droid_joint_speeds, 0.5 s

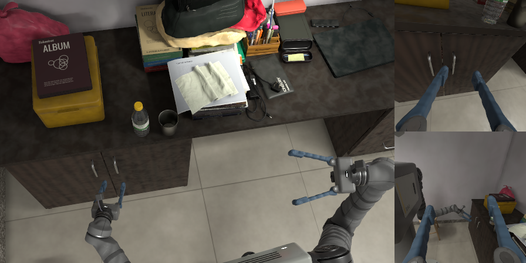R joints 20 27 42 138 -94 118 -65, 300 -227 1227, 20 98 -7, 96 -18 23, 124. L joints -2 -1 24 92 -146 59 -76, 570 309 700, 83 -28 -49, -32 -95 1, 58. Camera -16 195 2355, 41 -15 -90, -23 -97 5

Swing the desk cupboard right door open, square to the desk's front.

[0.00, 0.00, 0.00, 0.00, 0.00, 0.00, 0.00, 0.00, 0.11, -0.04, 0.03, -0.21, -0.07, -0.15, 0.02, 0.56]
